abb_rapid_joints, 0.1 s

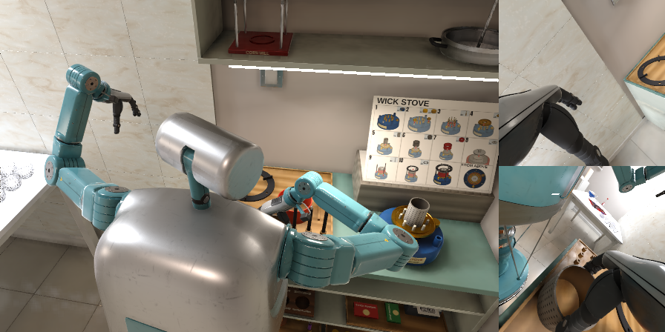R joints 63 44 -63 122 85 -70 -28, 365 -82 77, 0 0 -100, -12 99 0, 96, tips 15 -11 123, 21 103 124, 4 102 126. L joints 68 67 -2 107 74 -115 18, 432 449 357, 0 0 -100, -100 0 0, 96, tips 15 12 123, 21 -106 124, 4 -106 125. Torso joints 271. Base. Camera -368 -271 940, 74 26 -62, 32 -95 -2
T_ROB_R: MoveAbsJ [62.7,44.0,-63.3,122.4,84.9,-70.0,-28.1], vmax, fine, tool0;
T_ROB_R: g_MoveTo 96.0;
T_ROB_R: Set_thumb [15.2,-10.6,122.6];
T_ROB_R: Set_index [21.2,102.8,124.3];
T_ROB_R: Set_middle [3.8,102.2,125.6];
T_ROB_L: MoveAbsJ [67.9,66.6,-2.4,106.7,73.5,-115.4,18.0], vmax, fine, tool0;
T_ROB_L: g_MoveTo 96.0;
T_ROB_L: Set_thumb [15.2,11.9,123.1];
T_ROB_L: Set_index [21.2,-105.6,124.3];
T_ROB_L: Set_middle [4.1,-106.2,125.3];
Set_torso [270.7];
Set_base [0.0,0.0,0.0];

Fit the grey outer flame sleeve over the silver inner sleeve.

T_ROB_R: MoveAbsJ [62.6,44.0,-63.3,122.3,85.0,-69.9,-28.3], vmax, fine, tool0;
T_ROB_R: g_MoveTo 84.6;
T_ROB_R: Set_thumb [15.3,10.7,127.4];
T_ROB_R: Set_index [20.2,88.7,128.6];
T_ROB_R: Set_middle [3.9,86.5,125.5];
T_ROB_L: MoveAbsJ [68.1,66.5,-2.6,106.7,73.5,-115.5,18.1], vmax, fine, tool0;
Set_base [-0.1,-0.2,0.0];
